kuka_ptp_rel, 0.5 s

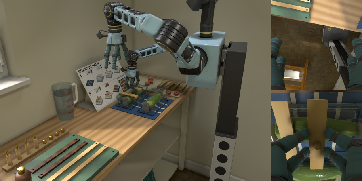R joints 71 34 -84 80 -105 82 -36, 533 -167 113, 1 0 -100, -14 -99 0, 21, tips 19 -18 130, 19 19 131, -19 19 131, -19 -19 131. L joints -4 125 26 104 129 -99 117, 385 340 465, 0 0 -100, 0 -100 0, 112, tips 19 66 131, 19 -66 131, -19 -66 131, -19 66 131. Torso joints 827. Base. Camera -126 1341 824, 35 -84 -41, -92 -38 -2

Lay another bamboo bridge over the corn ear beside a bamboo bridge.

R: PTP_REL {A1 -1.55, A2 -0.92, A3 -0.64, A4 -2.00, A5 -0.43, A6 -1.83, A7 -1.80}
R: GRIP(6.8)
